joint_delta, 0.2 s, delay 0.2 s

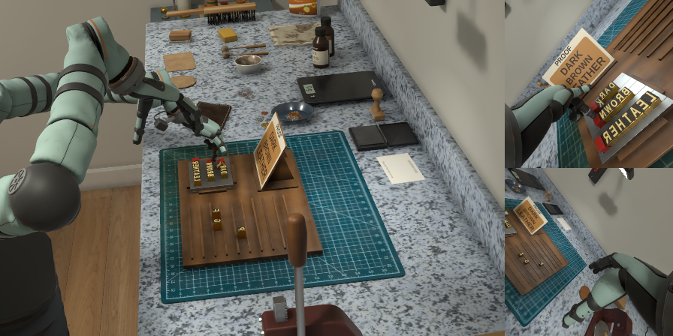R joints 115 83 -60 120 134 -115 103, 417 -207 327, 0 0 -100, 100 0 0, 81, tips 13 -10 103, 18 89 104, 3 90 105. L joints 59 56 -42 107 77 -91 72, 558 192 48, 0 0 -100, -98 17 0, 0, tips 42 -74 76, 13 -47 106, 5 -37 63. Torso joints 238. Base. Camera 261 -1457 952, 20 85 -49, 96 -27 -6

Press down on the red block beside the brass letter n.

R501496499495500498500500 L490497497492491510489500t485535491i497508497m500500500 T499 B500500500
